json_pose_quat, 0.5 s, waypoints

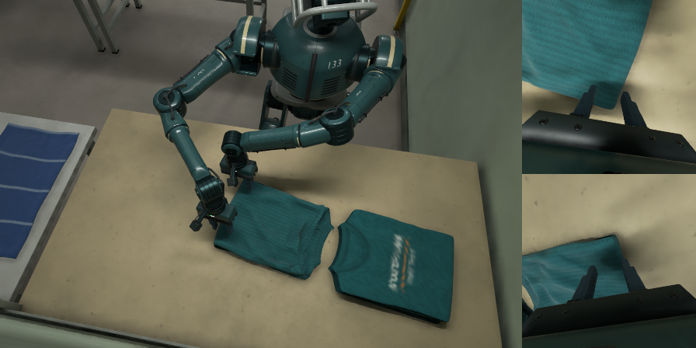R 575 -190 866, 16 14 -98, -15 -98 -16, 44. L 413 -161 870, 13 14 -98, -15 -98 -16, 44. Base. Camera 924 1 1934, -47 -9 -88, -20 98 1
{"right": {"position": [0.575, -0.190, 0.866], "rotation": [0.076, -0.991, 0.079, -0.077], "gripper": 0.044}, "left": {"position": [0.413, -0.161, 0.870], "rotation": [0.073, -0.992, 0.081, -0.061], "gripper": 0.044}, "base": [0.000, 0.000, 0.000]}

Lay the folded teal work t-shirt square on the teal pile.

{"right": {"position": [0.572, -0.205, 0.863], "rotation": [0.081, -0.991, 0.079, -0.066]}, "left": {"position": [0.411, -0.175, 0.865], "rotation": [0.078, -0.992, 0.076, -0.056]}}
